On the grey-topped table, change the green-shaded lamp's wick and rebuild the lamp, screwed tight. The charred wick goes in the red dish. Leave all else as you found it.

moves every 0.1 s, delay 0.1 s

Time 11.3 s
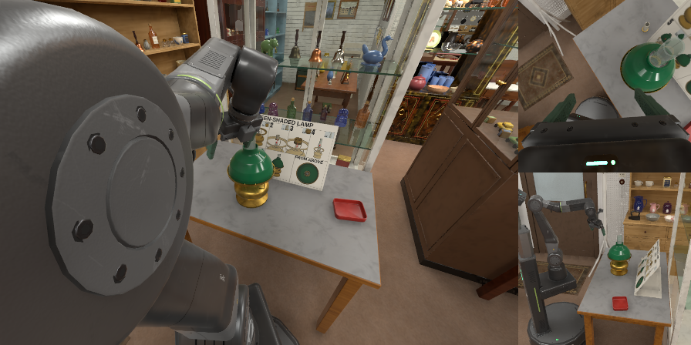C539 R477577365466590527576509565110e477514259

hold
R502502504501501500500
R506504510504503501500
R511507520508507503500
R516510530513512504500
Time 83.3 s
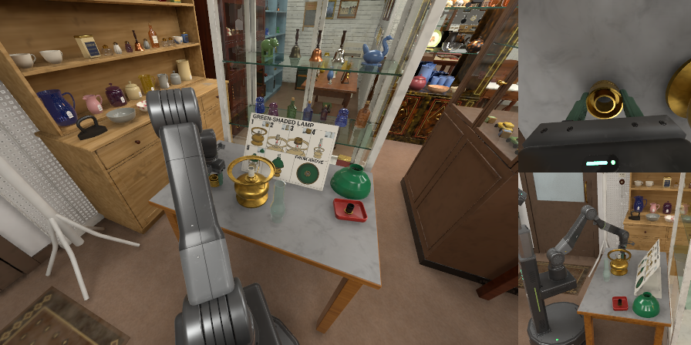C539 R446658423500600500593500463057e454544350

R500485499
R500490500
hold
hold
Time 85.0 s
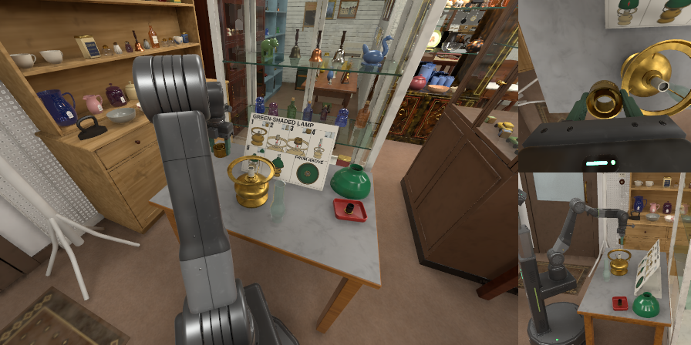C539 R462612416500600500595500469057e465526329

R547490479500498499500
R543498481500498499500
R538503483500498500500
R531509486500498500500
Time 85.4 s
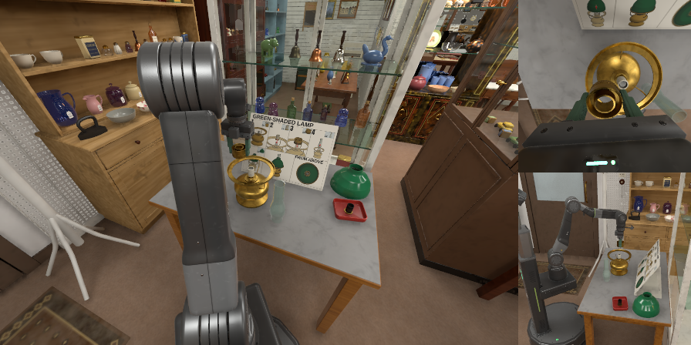C539 R482608408500600500596500472057e473521320

R523514489
R513517493500499499500
R506517496
R502513498
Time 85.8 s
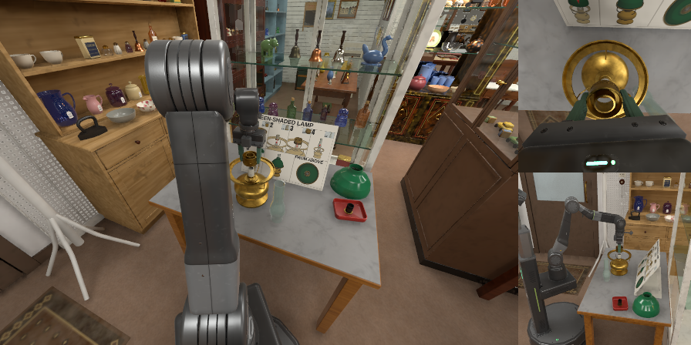C539 R490615404500600500596500474057e477521319

R500509499
hold
hold
hold
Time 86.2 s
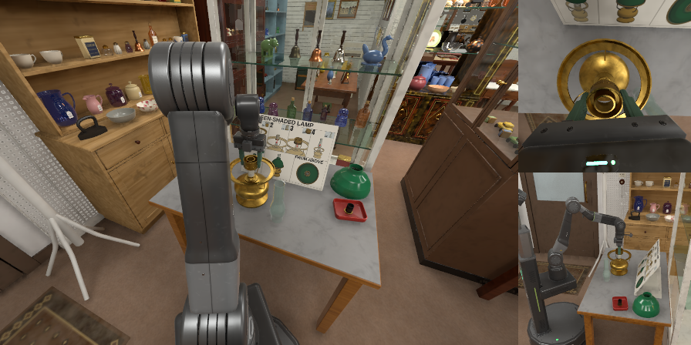C539 R490619404500600500596500474057e477521321

R500503499
R500507499
R500510499
R499511499
R499511499
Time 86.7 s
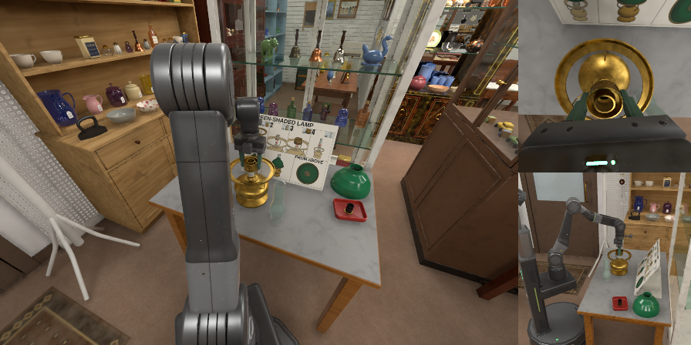C539 R490622404500600500596500474057e477522322

R500511499
R500511499
R500511499
R500511499
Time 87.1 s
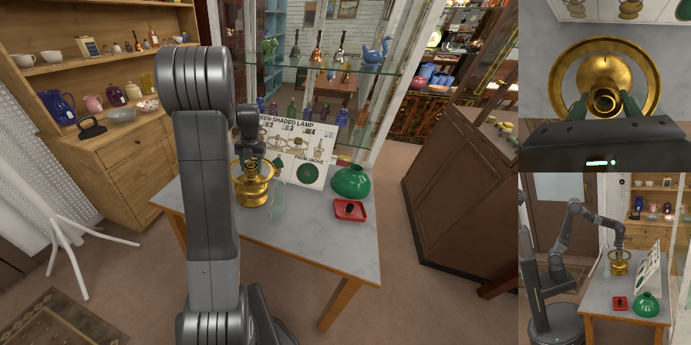C539 R490627404500600500596500474057e477523324

R500510499
R500508499
R500506499
R500503499
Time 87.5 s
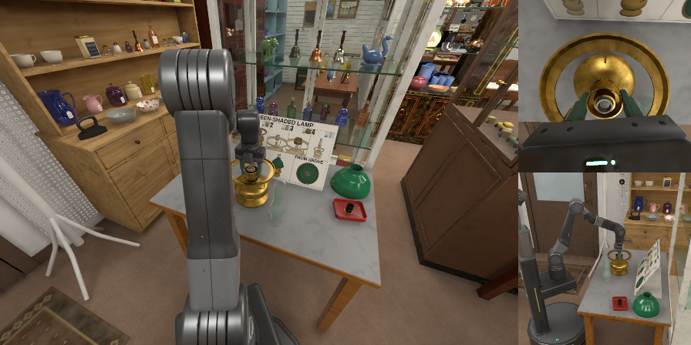C539 R490632404500600500596500474057e476524326

hold
R500500499
hold
R500500499500502500500
R500500499500516500500
R500500499500532500500
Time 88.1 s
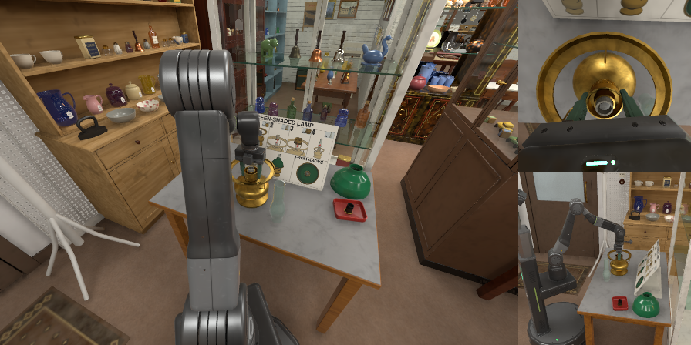C539 R490633404500600500596500472057e476524327

R500500499500544500500
R500500499500552500500
R500500499500555500500
R500500499500556500500
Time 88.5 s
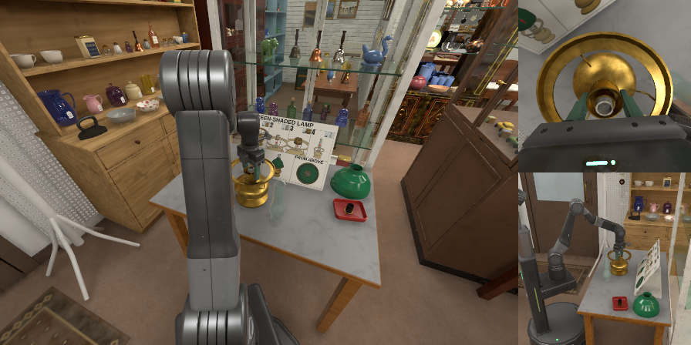C539 R490633404500600500561500421057e477524327

R500500499500556500500
R500500499500556500500
R500500499500556499500
R500500499500557499500
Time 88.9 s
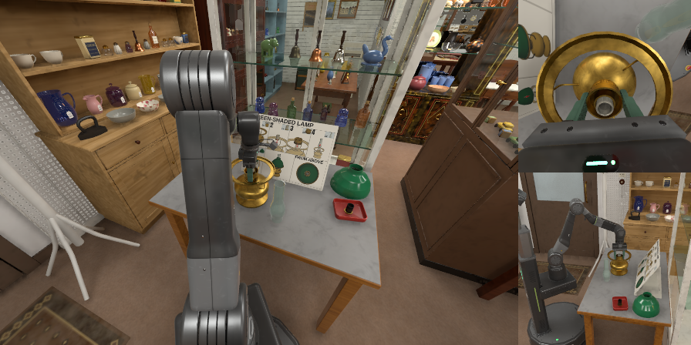C539 R490633404500600500481500402057e477524327

R500500499500557500500
R500500499501556500500
R500500499501556500500
R500500499500556500500
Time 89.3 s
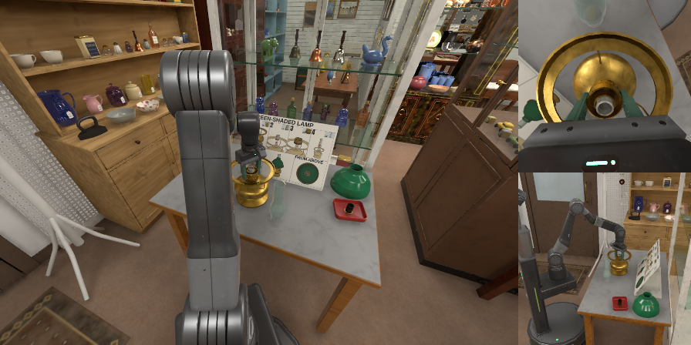C539 R490633404500600500413500451057e477524327

R500500499500556499500
R500500499500556499500
R500500499500556499500
R500500499500556499500
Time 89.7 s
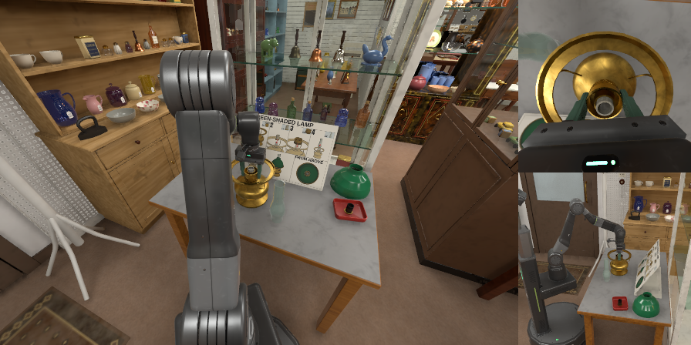C539 R490633404500600500406500534057e477524327

R500500499500556499500
R500500499500556499500
R500500499500556499500
R500500499500556499500
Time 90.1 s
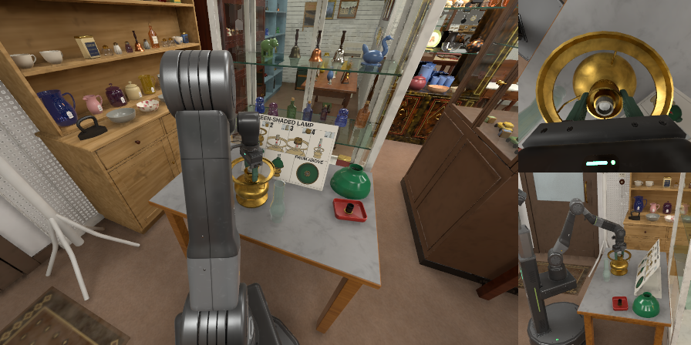C539 R490633404500600500464500593056e477524327

R500500499500556500500
R500500499500557500500
R500500499500557500500
R500500499500554500500
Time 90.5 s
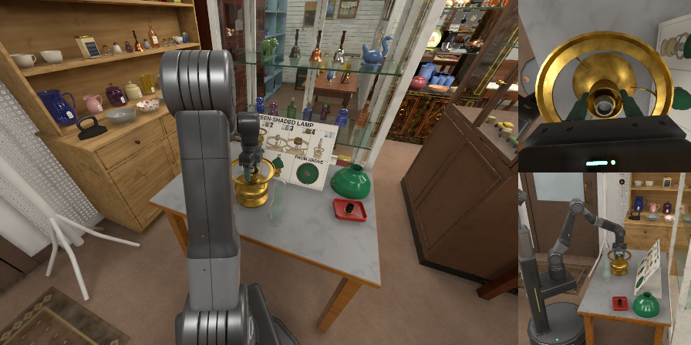C539 R490633404500600500548500588056e477524327

R500500499500545500500
R500500499500534500500
R500500499500519500500
R500500499500507500500
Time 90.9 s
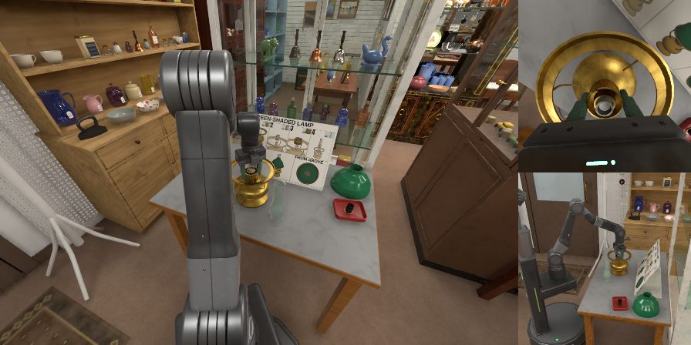C539 R490633404500600500593500538056e477524327

hold
hold
R500500499500500500514
R500500499500500500513
hold
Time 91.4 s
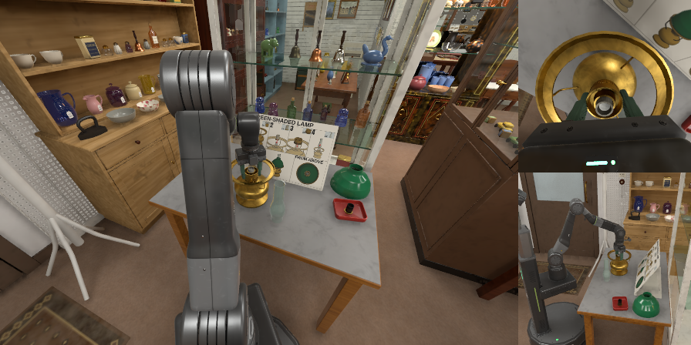C539 R490633404500600500595500532056e477524327

hold
R500499499500497500500
R499499499500484500500
R499499499500470500500
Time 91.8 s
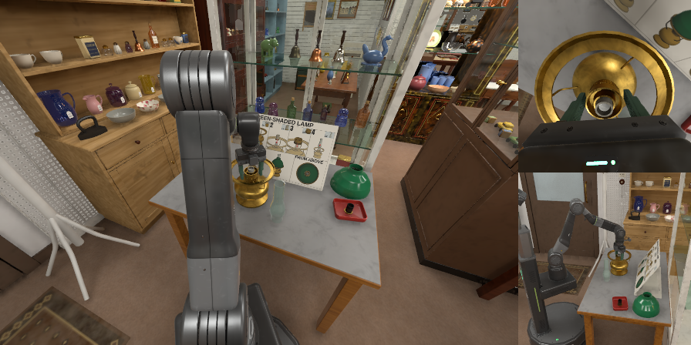C539 R490633404500600500594500533069e477524327

R500499499500458500500
R500499499500450500500
R500499499500447500500
R500499499500446500500
